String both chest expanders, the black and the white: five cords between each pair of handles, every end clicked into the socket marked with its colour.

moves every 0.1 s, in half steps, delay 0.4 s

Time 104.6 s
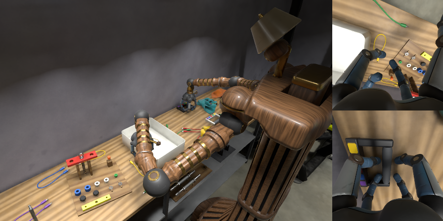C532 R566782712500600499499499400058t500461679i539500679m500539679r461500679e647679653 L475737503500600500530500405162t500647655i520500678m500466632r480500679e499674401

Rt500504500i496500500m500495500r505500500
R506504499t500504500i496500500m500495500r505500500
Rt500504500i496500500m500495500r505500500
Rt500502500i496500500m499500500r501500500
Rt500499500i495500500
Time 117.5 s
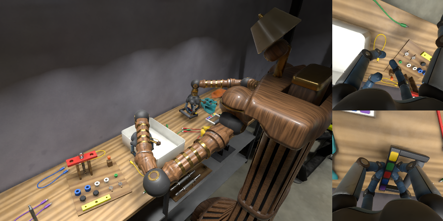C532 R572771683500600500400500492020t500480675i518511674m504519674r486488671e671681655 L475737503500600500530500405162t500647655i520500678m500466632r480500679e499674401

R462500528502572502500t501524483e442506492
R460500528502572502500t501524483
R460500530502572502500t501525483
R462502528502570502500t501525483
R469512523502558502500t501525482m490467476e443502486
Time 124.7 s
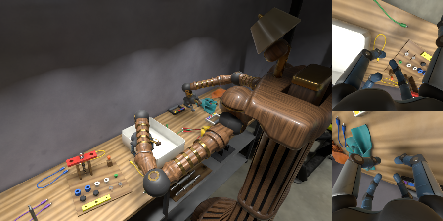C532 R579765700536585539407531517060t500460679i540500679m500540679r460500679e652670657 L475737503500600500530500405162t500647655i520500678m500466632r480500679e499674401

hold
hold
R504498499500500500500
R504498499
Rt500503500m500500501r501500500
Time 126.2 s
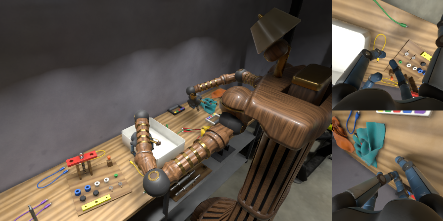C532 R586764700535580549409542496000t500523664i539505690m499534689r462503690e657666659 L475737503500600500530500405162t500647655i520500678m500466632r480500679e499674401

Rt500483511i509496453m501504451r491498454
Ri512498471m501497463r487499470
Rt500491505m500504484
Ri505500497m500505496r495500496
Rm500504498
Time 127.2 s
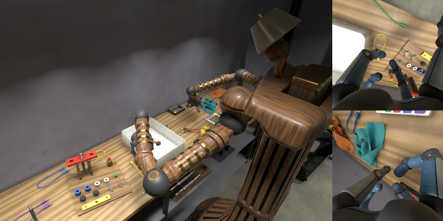C532 R586764700535580549409542496013t500500679i534500632m500533632r466500632e657666659 L475737503500600500530500405162t500647655i520500678m500466632r480500679e499674401

Rr507500502
Rr507500501
Rr507500501
Rr507500501
Rr507500501
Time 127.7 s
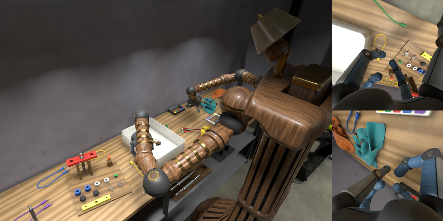C532 R586764700535580549409542496015t500500679i534500632m500534632r476500636e657666659 L475737503500600500530500405162t500647655i520500678m500466632r480500679e499674401

Rr507500501
Rr508500500
Rr508500500
R505500503r507500500
R512502512r505500502
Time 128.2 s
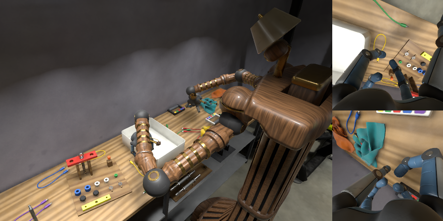C532 R586764700535580549409542496015t500500679i534500632m500534632r486500638e657666659 L475737503500600500530500405162t500647655i520500678m500466632r480500679e499674401

R520506525r502500504e506496501
R528510538r500500505
R533510546r499500505
R537512547r499500506
R538512549r498500506
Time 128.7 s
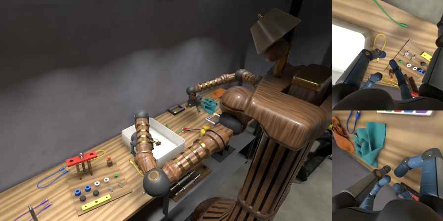C532 R586764701535580549409542496015t500500679i534500632m500534632r497500640e658666659 L475737503500600500530500405162t500647655i520500678m500466632r480500679e499674401

R535512547t500501499r498499506e510502501
R535512547500500500500r497499506
R536512549r497499506
R535512547r497499506
R535510547r497499506
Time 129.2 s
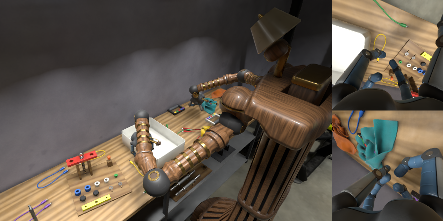C532 R595768714535580549410542496016t500499680i534500632m500534632r497501646e663667659 L475737503500600500530500405162t500647655i520500678m500466632r480500679e499674401

R537512547r497499506
R535512547r497499506e504508497
R530510540r496499506e498504498
R522506529r496499506
R515504518500498500500r495499506
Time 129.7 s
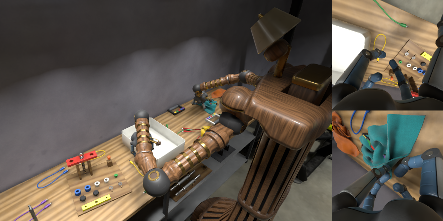C532 R604771727535580549410543496017t500497680i534500632m500534632r496501652e667668659 L475737503500600500530500405162t500647655i520500678m500466632r480500679e499674401

Rr495499506
Rr495499506
Rr495499506
Rr495499506
Rr495498506
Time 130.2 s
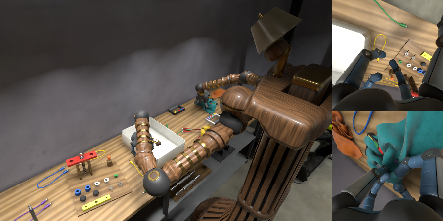C532 R611774737535580549410543495018t500496680i534500632m500534632r495501655e668669659 L475737503500600500530500405162t500647655i520500678m500466632r480500679e499674401

Rr495498506
Rr494498506
Rr494498507
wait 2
Rt500485504r500498503
Rr500498503
Rt500485504r500499503
Rt500490502r499500504
Rt500495500r498500504
Rt500499499r497500504
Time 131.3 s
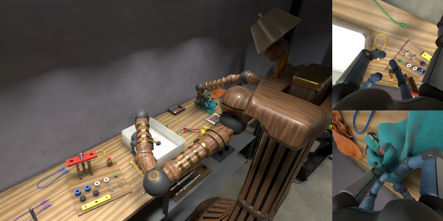C532 R611774737535580549410543495022t500493682i534500632m500534632r493501661e668669659 L475737503500600500530500405162t500647655i520500678m500466632r480500679e499674401

Rt500503498r497500504
Rt500505497r497500504
Rt500505497r497500504
Rt500505497r497500504
Rt500505496r496500504
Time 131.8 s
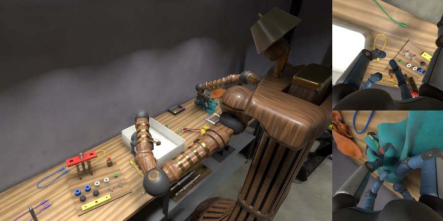C532 R611774737535580549410543495038t500476685i534500632m500534632r491500667e668669659 L475737503500600500530500405162t500647655i520500678m500466632r480500679e499674401

Rt500505496r496500504
R502498500500502500500t500504497r496500504
R500500502500508500500t500502498r496500504
R499502506498516502500r497500503
R496504511498526502500
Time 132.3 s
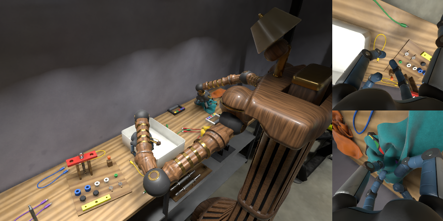C532 R611774737535580549410543495031t500484680i534500632m500534632r486500674e668669659 L475737503500600500530500405162t500647655i520500678m500466632r480500679e499674401

R496506513498530502500
R493510509498528502500t500500501
R497512508498526502500
R499518504500516502500t500499501
R502520500
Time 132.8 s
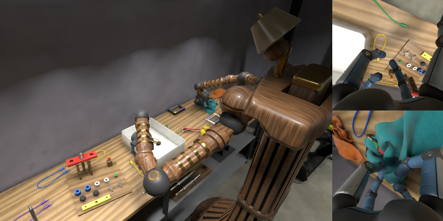C532 R611775739540581543409542506027t500488677i534500632m500534632r480500679e662672658 L475737503500600500530500405162t500647655i520500678m500466632r480500679e499674401

R504522497
R502518500
R493510497
R489502492
R486500490t500502498
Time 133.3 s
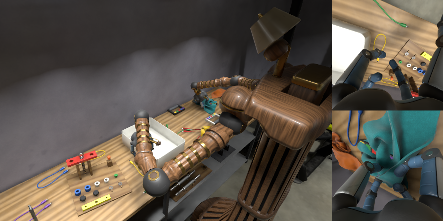C532 R610780741546582534411540522027t500487678i534500632m500534632r480500679e649678654 L475737503500600500530500405162t500647655i520500678m500466632r480500679e499674401

R487498492t500504496r499501500
R489498492t500504496
R489498492t500504496r499501500
R491500493t500500499
R493498495t500499501
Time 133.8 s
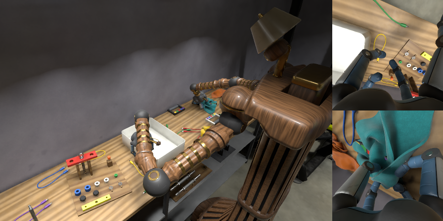C532 R607783740546582535411540522026t500488677i534500632m500534632r481500679e646680652 L475737503500600500530500405162t500647655i520500678m500466632r480500679e499674401

R497498496t500497503
Rt500497504r500499500
hold
Rt500500501
Rt500502499
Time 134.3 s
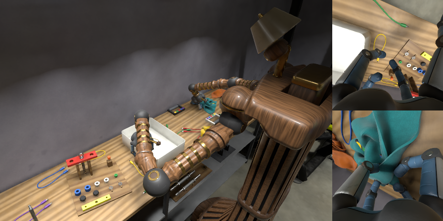C532 R604783738546582535411541522024t500491674i534500632m500534632r480501679e644680652 L475737503500600500530500405162t500647655i520500678m500466632r480500679e500674401

Rt500504496
Rt500503496
Rt500500499
Rt500499499
Rt500498501
R502498498498500500500t500497503
R493498495496498503500e488494498
R484496488495494507500t500498503e499492504
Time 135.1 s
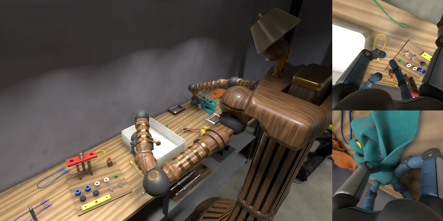C532 R604783738546582535411540522024t500491674i534500632m500534632r480500679e644680652 L475737503500600500530500405162t500647655i520500678m500466632r480500679e500674401

R479494481491492509500t500500501r500502500e511492504
R476494473490490512500t500503498r500503500
R474496463490490512500t500503498r500503501
R475496457490490512500t500502497
R477496453488490512500t500503496
R479496451488490512500t500502496r500499500
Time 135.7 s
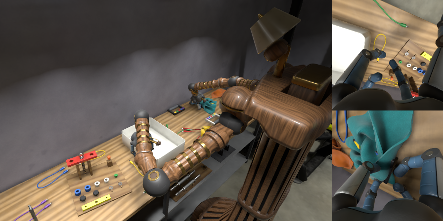C532 R600782736541585533409538517027t500488677i534500632m500534632r480499679e646678653 L475737503500600500530500405162t500647655i520500678m500466632r480500679e499674401

R479498451487488510500
R479498453487488510500t500499501r500498499e517496504
R479496451488490512500t500497504
R479496453488490512500t500496506
R477498451487490510500t500496506
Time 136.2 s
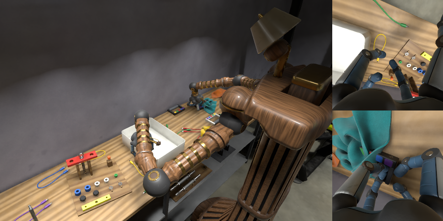C532 R592782724528592528404528504023t500492673i534500632m500534632r480502680e656677656 L475737503500600500530500405162t500647655i520500678m500466632r480500679e499674401

R479496453489490510500t500499504
R481494456489490510500t500502500
R487488466489492508500t500504496r499501501
R495468482493494505500t500498499r500500501e509486505
R504448497498498502500t500500498e509472509
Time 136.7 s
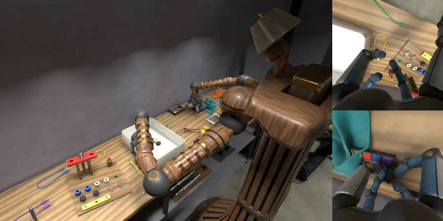C532 R585781710517597520402519491027t500488678i534500632m500534632r480500679e663677657 L475737503500600500530500405162t500647655i520500678m500466632r480500679e499674401

R504434501e506464511
R502432500t500500499r500500499
R502446500t500499501
R502464500
R502484500t500499501
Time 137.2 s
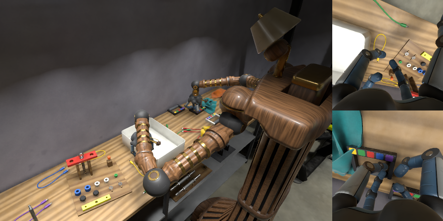C532 R582774703510598515402512484027t500488677i534500632m500534632r480500680e669674658 L475737503500600500530500405162t500647655i520500678m500466632r480500679e499674401

hold
hold
R502498498
hold
hold
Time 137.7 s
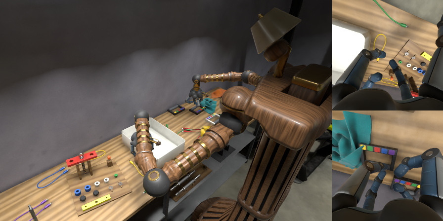C532 R582762703510598515402512484027t500488677i534500632m500534632r480500679e671668659 L475737503500600500530500405162t500647655i520500678m500466632r480500679e499674401

hold
Rt500495502i501500504m500501504r496500502
Rt500472509i512500525m500512525r474500508
Rt500440510i540500544m500540544r442500508
Rt500425503i560500540m500560540r426500501
Rt500435494i558500522m500558522r434500493
Rt500459491i535500505m500535505r460500491
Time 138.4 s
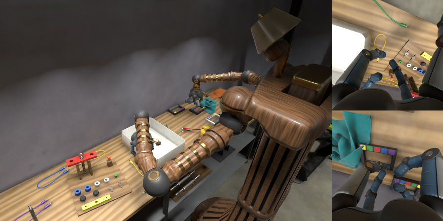C532 R582762703510598514402512484031t500484679i535500635m500535635r478500680e671668659 L475737503500600500530500405162t500647655i520500678m500466632r480500679e499674401

Ri519500499m500519499
Rt500492497
Ri505500499m500505499
hold
R506500499t500510500i496500500m500496500r504500500
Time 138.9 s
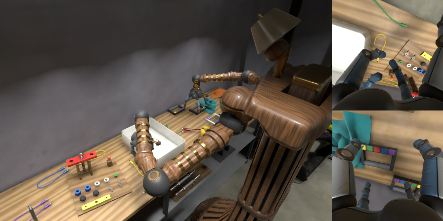C532 R582762703510598514402512484190t500394681i603500680m500603680r394500680e671668659 L475737503500600500530500405162t500647655i520500678m500466632r480500679e499674401

R516504502499504504500t500514500i491500500m500491500r509500500
R531510505499508510500i489500500m500489500r511500500
R552518509500512516500t500508499i490500499m500490499r511500499
R562522509499514518500i490500499m500490499r511500499
R552518507498510516500t500505500i489500500m500489500r511500500e563520487
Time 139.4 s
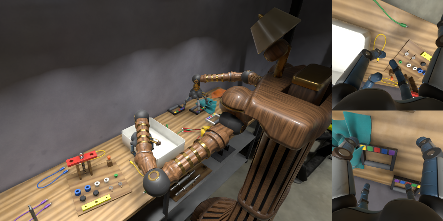C532 R582762703510598514402512484193t500395679i607500679m500607679r393500679e671668659 L475737503500600500530500405162t500647655i520500678m500466632r480500679e499674401

R531512504499506510500t500505500i488500500m500488500r512500500
R512504502501504504500t500507500i488500500m500488500r513500500
Rt500508500i489500500m500489500r512500500
Rt500508500i488500500m500488500r512500500
Rt500508500i488500500m500488500r512500500
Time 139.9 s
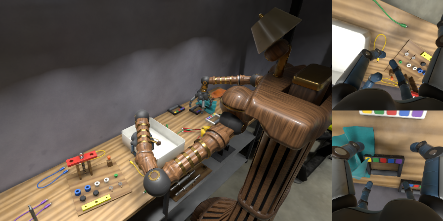C532 R594767705498599513400498494163t500407679i590500679m500590679r411500679e689673657 L476736503500600500530500405162t500647655i520500678m500466632r480500679e499674401

Rt500508500i488500500m500488500r512500500
Rt500509500i488500500m500488500r512500500
Rt500509500i488500500m500488500r512500500
Rt500510500i488500500m500488500r512500500
Rt500512500i488500500m500488500r512500500
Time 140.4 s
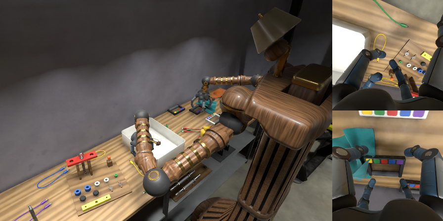C532 R595768705497599513400498495132t500420679i571500679m500571679r430500679e691674656 L475737503500600500530500405162t500647655i520500678m500466632r480500679e499674402

Rt500512500i488500500m500488500r512500500
Rt500512500i488500500m500488500r512500500
Rt500512500i495500500m500495500r505500500
Rt500512500i495500500m500495500r505500500
Rt500512500i497500500m500497500r502500500
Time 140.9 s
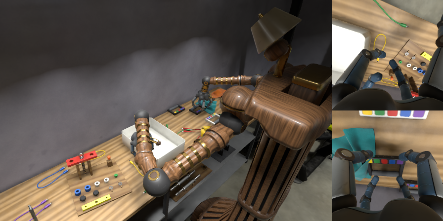C532 R595768706497599513400498495099t500436679i554500679m500554679r447500679e691674656 L475737503500600500530500405162t500647655i520500678m500466632r480500679e499674401

Rt500503499i492500498m500492498r508500498
Rt500512496i478500492m500478492r521500492
Rt500501500i499500500m500499500r501500500
Rt500509498i491500497m500491497r509500497
Rt500497502i511500504m500511504r488500504
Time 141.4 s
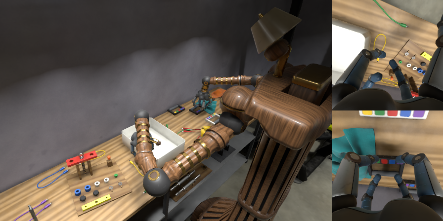C532 R595768705497599513400498495070t500455679i544500679m500544679r457500679e691674656 L475737503500600500530500405162t500647655i520500678m500466632r480500679e499674401

hold
Rt500496502i509500503m500509503
hold
hold
R502508500
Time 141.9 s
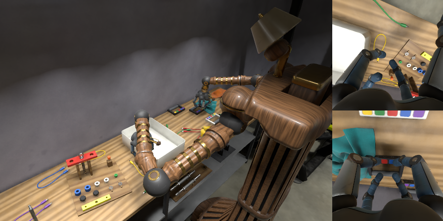C532 R595768705497599513400498495057t500460677i536500677m500536677r464500677e691674656 L475737503500600500530500405162t500647655i520500678m500466632r480500679e499674401

R502520500
R502534498
R500542498500500502500
R502538498
R502530500
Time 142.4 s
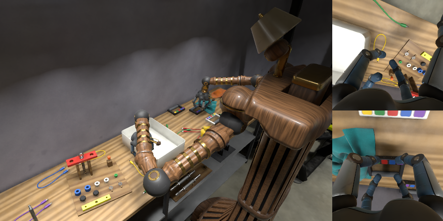C532 R595769706497599513400498495065t500457679i542500679m500542679r458500678e691674656 L475737503500600500530500405162t500647655i520500678m500466632r480500679e499674401

R502522500
R502516500e490504501
R502508498
R502504498
Rm500501500
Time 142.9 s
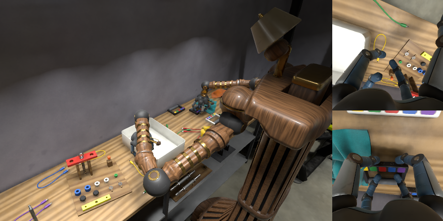C532 R595779706497599513400497495065t500457679i542500679m500542679r458500678e689680654 L475737503500600500530500405162t500647655i520500678m500466632r480500679e499674401

Ri502500501
Rt500503500i499500501m501498500r502500500
Rt500505500i497500501m501496500r504500500
hold
Rt500505500i496500500m500496500r504500500
Rt500505500i496500500m500496500r504500500
Rt500505500m500496500r504500500
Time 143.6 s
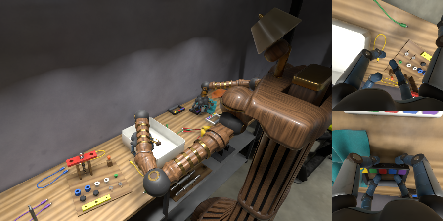C532 R595781705496599513400497495064t500458679i541500678m499542679r458500678e689681654 L475737503500600500530500405162t500647655i520500678m500466632r480500679e499674402

Rt500505500i497500501m500495500r504500500
Rt500505500i497500501m500495500r504500500
Rt500505500i497500501m500495500r504500500
Rt500502500i496500500m500495500r504500500
Rt500499500i496500500m500495500r504500500
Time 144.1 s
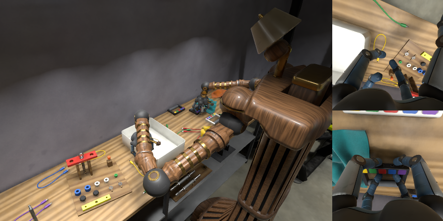C532 R595781705497599513400497495050t500466679i535500678m500536679r464500679e688681654 L475737503500600500530500405162t500647655i520500678m500466632r480500679e499674402

Ri496500501m500499500r504500501
Ri497500501m500501500r505500500
Rt500501499i501501500m500498499r501500499
Rt500513494i485501492m500481491r517500491
Rt500524488i469501481m500465480r532500480
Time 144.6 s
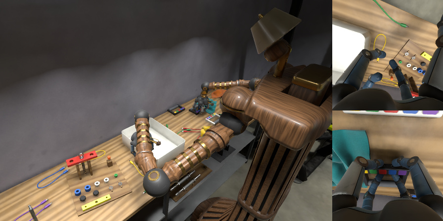C532 R595781705496599513400497495039t500470679i530500678m500529679r469500679e688681654 L475737503500600500530500405162t500647655i520500678m500466632r480500679e499674402

Rt500530482i459501471m501458470r541499471
Rt500526483i465505475m505463474r537495474
Ri469511478m508469479r530488480
Ri469514478m508470479r528486481
Ri469515478m508470479r527484481
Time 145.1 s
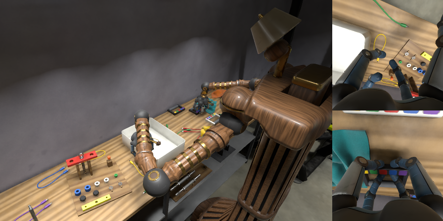C532 R595781705497599513400497495029t500475677i524497676m496523676r476504676e688681654 L475737503500600500530500405162t500647655i520500678m500466632r480500679e499674402

R502496500i469516478m509469479r528483481
R502486500i468517477r528482480
R502472500t500524484i468518477m510469478r528480480
R500456498
R493444495i468519476m511469478r528478480
